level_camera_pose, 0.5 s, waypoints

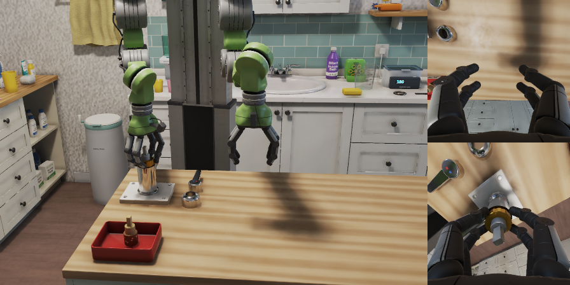R -215 513 1198, 0 100 0, -62 0 -78, 34, tips 19 -24 147, 18 26 146, -18 26 147, -18 -28 146. L 96 444 1047, 0 100 0, 99 0 -11, 70, tips 19 43 147, 18 -43 147, -18 -43 147, -18 43 146. Base. Camera 633, -1 36 93, 100 2 0
R446628549500600500438500422034t500500500i500500500m500500500r500500500 L524611512500600500599500489070t500500500i500500500m500500500r500500500 B500500500

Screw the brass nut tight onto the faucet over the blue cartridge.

R446628549500600500438500422007t500525489i500464484m500461481r500538483
